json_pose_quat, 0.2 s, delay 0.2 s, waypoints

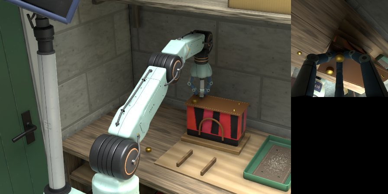R 672 75 202, 0 1 -100, 7 -100 -1, 21, tips 0 -19 145, 15 10 145, -16 9 145. Base. Camera -788 -693 990, 73 53 -44, 57 -82 -5
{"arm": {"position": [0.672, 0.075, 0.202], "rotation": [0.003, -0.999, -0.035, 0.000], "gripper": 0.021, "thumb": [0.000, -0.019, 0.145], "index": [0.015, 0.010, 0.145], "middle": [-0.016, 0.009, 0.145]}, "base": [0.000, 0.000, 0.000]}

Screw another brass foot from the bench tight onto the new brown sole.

{"arm": {"rotation": [0.002, -0.911, 0.413, 0.002], "gripper": 0.007, "thumb": [0.000, -0.011, 0.142], "index": [0.005, 0.003, 0.140], "middle": [-0.004, 0.002, 0.139]}}
